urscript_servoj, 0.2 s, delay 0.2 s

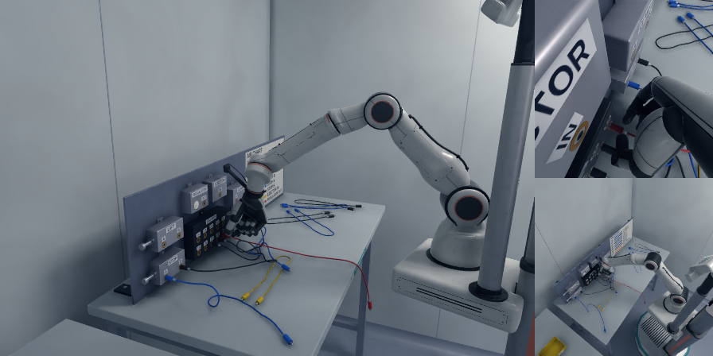R joints -26 38 86 -36 48 113, 732 290 896, 25 51 -83, 29 -85 -43, 9, tips 23 45 155, 25 88 157, 9 63 92, -14 59 82, -32 58 74. Torso joints 517. Base. Camera -225 1230 1471, 62 -74 -26, -77 -64 1
servoj([-0.4564, 0.6630, 1.5033, -0.6286, 0.8293, 1.9778])
rq_move(238)
set_thumb([0.023, 0.045, 0.155])
set_index([0.025, 0.088, 0.157])
set_middle([0.009, 0.063, 0.092])
set_ring([-0.014, 0.059, 0.082])
set_little([-0.032, 0.058, 0.074])
set_torso([0.517])
set_base([0.000, 0.000, 0.0000])

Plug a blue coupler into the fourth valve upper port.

servoj([-0.4519, 0.6039, 1.5713, -0.6278, 0.8195, 1.9794])
rq_move(232)
set_thumb([0.024, 0.043, 0.154])
set_index([0.025, 0.091, 0.157])
set_middle([0.009, 0.061, 0.105])
set_ring([-0.014, 0.058, 0.091])
set_little([-0.030, 0.056, 0.083])
set_base([0.000, 0.000, -0.0002])
